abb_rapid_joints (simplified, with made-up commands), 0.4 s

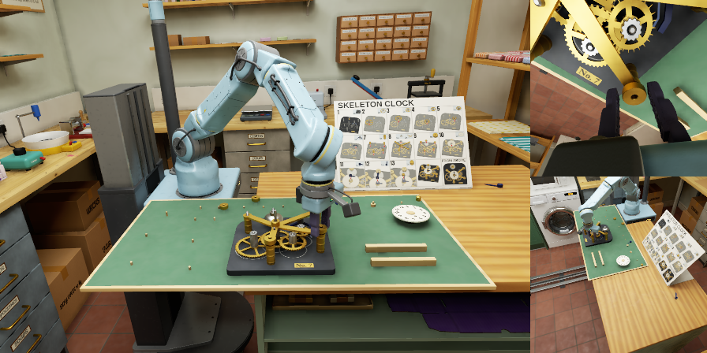R joints 37 46 -27 79 2 71 131, 430 -471 89, 0 1 -100, 62 79 1, 32. Torso joints 523. Base. Camera 365 -1122 482, -6 92 -38, 100 4 -5
MoveAbsJ [36.5,45.9,-27.1,79.2,2.5,71.5,130.8], v10, fine, tool0;
g_MoveTo 31.6;
Set_torso [523.1];
Set_base [0.0,0.0,0.0];

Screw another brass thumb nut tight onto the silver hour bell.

MoveAbsJ [36.8,42.1,-26.2,79.3,-1.0,74.7,123.9], v100, fine, tool0;
g_MoveTo 35.6;
Set_base [0.0,0.2,0.0];
